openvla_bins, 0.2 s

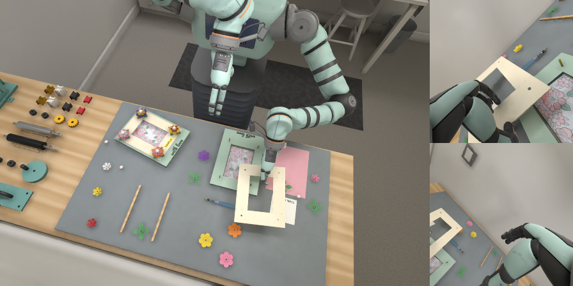R 15 -114 624, -4 47 88, -25 85 -46, 81, tips 13 -10 103, 18 89 104, 3 90 105. L 165 100 889, -4 47 88, 14 -87 48, 24, tips 14 -14 91, 13 -63 92, 6 -38 53. Base. Camera 911, 4 -47 -88

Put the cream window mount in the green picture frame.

128 128 128 128 128 128 255 128 128 128 128 128 128 128 128 128 109 94 146 128 133 136 27 128 128 128 128 128 128 128 128 128 128 128 128
